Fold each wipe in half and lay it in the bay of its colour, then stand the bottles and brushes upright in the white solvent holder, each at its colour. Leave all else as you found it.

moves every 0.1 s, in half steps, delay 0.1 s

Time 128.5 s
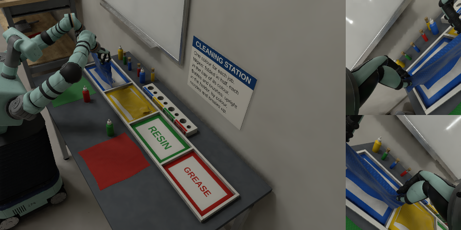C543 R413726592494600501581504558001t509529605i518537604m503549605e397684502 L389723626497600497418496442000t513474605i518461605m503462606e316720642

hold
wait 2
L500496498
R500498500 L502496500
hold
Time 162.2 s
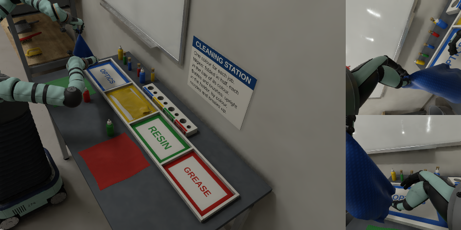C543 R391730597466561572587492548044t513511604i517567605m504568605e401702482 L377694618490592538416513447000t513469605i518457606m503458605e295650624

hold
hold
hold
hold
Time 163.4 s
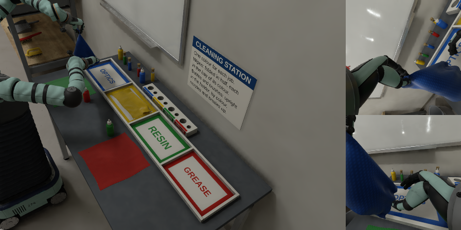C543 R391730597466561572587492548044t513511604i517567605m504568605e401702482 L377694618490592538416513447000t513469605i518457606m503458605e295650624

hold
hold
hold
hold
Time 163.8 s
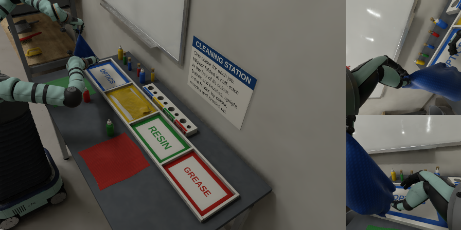C543 R391730597466561572587492548044t513511604i517567605m504568605e401702482 L377694618490592538416513447000t513469605i518457606m503458605e295650624

hold
hold
hold
hold
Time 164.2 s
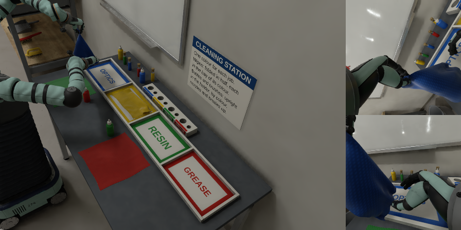C543 R391730597466561572587492548044t513511604i517567605m504568605e401702482 L377694618490592538416513447000t513469605i518457606m503458605e295650624

hold
hold
hold
hold
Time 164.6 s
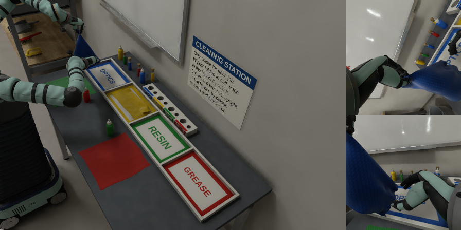C543 R391730597466561572587492548044t513511604i517567605m504568605e401702482 L377694618490592538416513447000t513469605i518457606m503458605e295650624

hold
hold
hold
hold
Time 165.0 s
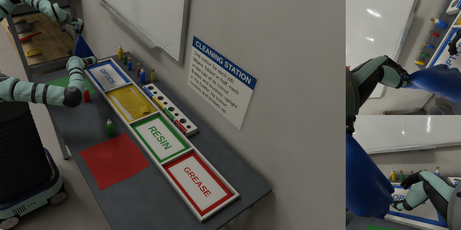C543 R391730597466561572587492548044t513511604i517567605m504568605e401702482 L377694618490592538416513447000t513469605i518457606m503458605e295650624

hold
hold
hold
hold
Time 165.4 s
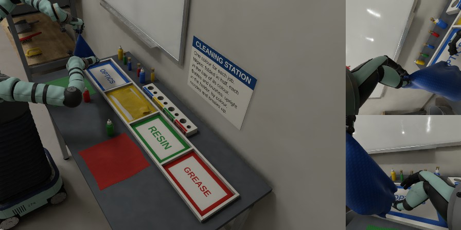C543 R391730597466561572587492548044t513511604i517567605m504568605e401702482 L377694618490592538416513447000t513469605i518457606m503458605e295650624

hold
hold
hold
hold
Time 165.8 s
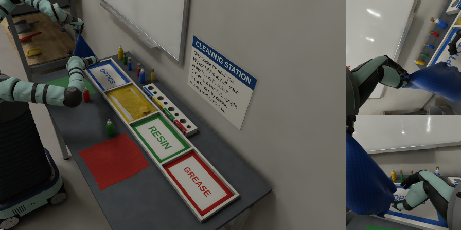C543 R391730597466561572587492548044t513511604i517567605m504568605e401702482 L377694618490592538416513447000t513469605i518457606m503458605e295650624

hold
hold
hold
hold
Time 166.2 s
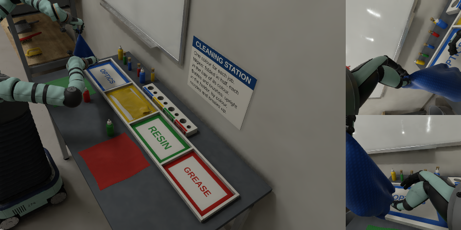C543 R391730597466561572587492548044t513511604i517567605m504568605e401702482 L377694618490592538416513447000t513469605i518457606m503458605e295650624

hold
hold
hold
hold
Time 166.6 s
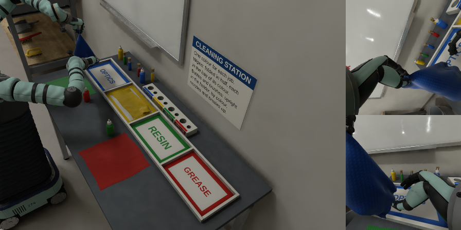C543 R391730597466561572587492548044t513511604i517567605m504568605e401702482 L377694618490592538416513447000t513469605i518457606m503458605e295650624

hold
hold
hold
R500496502500496500500t500499501i500502500m500501500 L498496498502502500500
R503496504500492502500t500493501i500507500m500507500 L496496499502506500500
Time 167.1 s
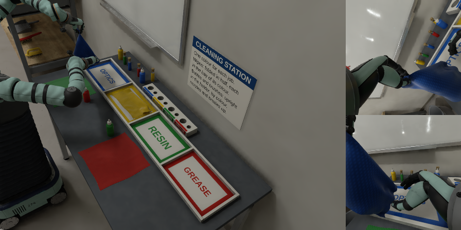C543 R391730597466561572587492548044t513511604i517567605m504568605e401702482 L377694618490592538416513447000t513469605i518457606m503458605e295650624

R505496505498488502500t500488500i500512500m500512500 L496496501500510500500
R505494507500484502500t500484500i500516500m500516500 L496496501500514500500
R508492509501482504500t500486499i500511500m500513500 L496496499500514500500
R510494508501482506500t500492499i500507499 L496498499500514500500
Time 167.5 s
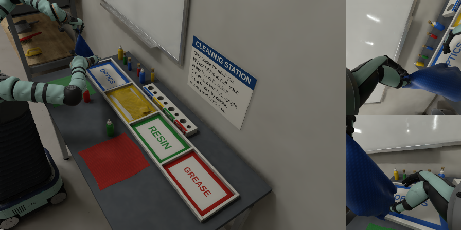C543 R392730598459560568583493556068t513499605i517580606m504579606e401699482 L377694618493592539412513454000t513469605i518457606m503458605e293651626

R510494508501480506500 L498498498500516500500
R507494507499480504500 L496498501500516500500
R505494507499484504500e498436529 L496496501500514500500
R509494506498488502500e497460525 L496496499498512500500
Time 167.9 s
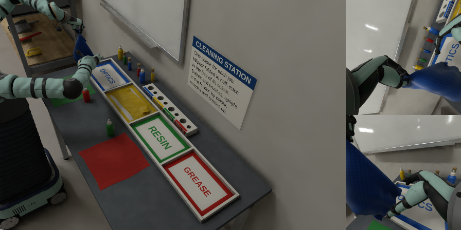C543 R394729600447558561574496568080t513492604i517587605m504587606e401690485 L377694618497592540408513464000t513469605i518457606m503458605e291653629

R509492506500488502500e499508516 L496496499500512500500
R506492509501484504500e500558508 L498496498500514500500
R505494507501480506500e498576511 L498498498500514500500
R507494507501480506500e495564517 L498498498500514500500
